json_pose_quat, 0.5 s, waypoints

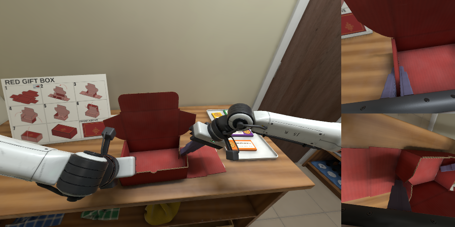R 477 -111 31, 27 49 -83, 0 86 51, 0. L 450 118 24, 58 -1 -82, -2 -100 0, 9. Base. Camera 157 -12 450, 81 -11 -57, -14 -99 0
{"right": {"position": [0.477, -0.111, 0.031], "rotation": [0.133, 0.038, 0.955, 0.263], "gripper": 0.000}, "left": {"position": [0.450, 0.118, 0.024], "rotation": [0.004, 0.953, -0.009, 0.304], "gripper": 0.009}, "base": [0.000, 0.000, 0.000]}

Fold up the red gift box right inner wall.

{"right": {"position": [0.472, -0.170, 0.036], "rotation": [0.073, 0.027, 0.980, 0.185], "gripper": 0.040}, "left": {"position": [0.451, 0.119, 0.022], "rotation": [0.005, 0.954, -0.010, 0.300], "gripper": 0.000}}
